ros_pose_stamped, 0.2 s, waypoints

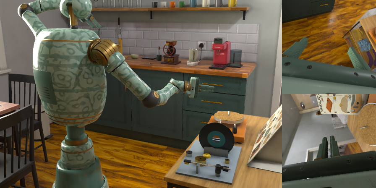R 607 -461 253, 62 -78 -7, -6 4 -100, 8. L 407 323 582, 66 -16 -73, -24 -97 0, 110. Base. Camera -882 -1414 724, 67 69 -28, 71 -70 -1
right_pose: {position: {x: 0.6074, y: -0.4614, z: 0.2529}, orientation: {x: -0.248, y: 0.688, z: -0.646, w: 0.217}}
right_gripper: {position: 0.0078}
left_pose: {position: {x: 0.4074, y: 0.3227, z: 0.5822}, orientation: {x: 0.924, y: -0.112, z: 0.364, w: 0.042}}
left_gripper: {position: 0.1100}
base: {forward: 0.0000, left: 0.0000, turn_left: 0.000}

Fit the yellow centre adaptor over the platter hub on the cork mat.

right_pose: {position: {x: 0.6098, y: -0.4635, z: 0.2507}, orientation: {x: -0.248, y: 0.689, z: -0.646, w: 0.216}}
right_gripper: {position: 0.0094}
left_pose: {position: {x: 0.4103, y: 0.3203, z: 0.5820}, orientation: {x: 0.924, y: -0.113, z: 0.362, w: 0.042}}
base: {forward: 0.0154, left: -0.0105, turn_left: -0.019}
